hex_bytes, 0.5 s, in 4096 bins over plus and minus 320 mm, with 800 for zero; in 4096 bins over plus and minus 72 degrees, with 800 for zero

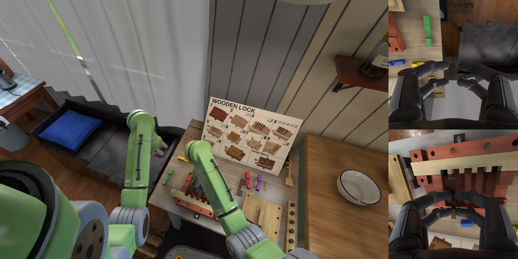R 59 772 293, 18 98 -12, -89 21 39, 5, tips 18 -10 130, 18 10 130, -18 11 130, -18 -10 130. L -179 701 436, 0 98 17, -94 -6 35, 15, tips 18 15 131, 18 -15 131, -18 -16 131, -18 15 131. Base. Camera 1661, 0 78 63, 100 0 0

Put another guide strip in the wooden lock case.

81E86183E80C7F77C8FFF8008008008008008008008008008008008007FE7FE800800800800E2A800800800800800800800800800800800800800800800
